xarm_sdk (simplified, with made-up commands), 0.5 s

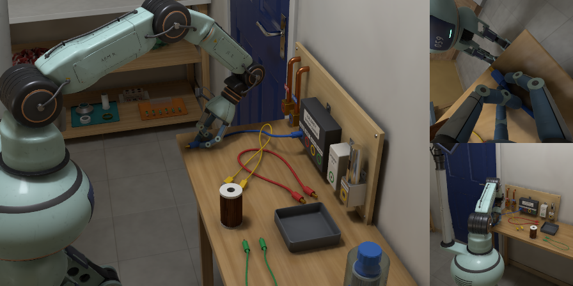R 414 129 17, -68 -10 -73, 72 10 -69, 23, tips 0 25 111, 15 7 146, -15 8 146. Base. Camera -28 -1247 920, 28 80 -53, 93 -35 -3
arm.set_servo_cartesian([413.6, 128.8, 17.5, -136.6, -0.1, 98.2])
arm.set_gripper_position(136)
arm.move_thumb(0.0, 25.3, 110.8)
arm.move_index(14.6, 7.2, 146.1)
arm.move_middle(-14.7, 7.6, 145.8)
base.move(0.0, 0.0, 0.0)

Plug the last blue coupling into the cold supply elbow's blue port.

arm.set_servo_cartesian([413.3, 128.8, 16.7, -136.6, -0.1, 98.3])
arm.set_gripper_position(179)
arm.move_thumb(0.0, 25.0, 110.1)
arm.move_index(16.6, 14.6, 148.2)
arm.move_middle(-17.1, 14.3, 148.5)
base.move(-0.1, 0.0, 0.0)
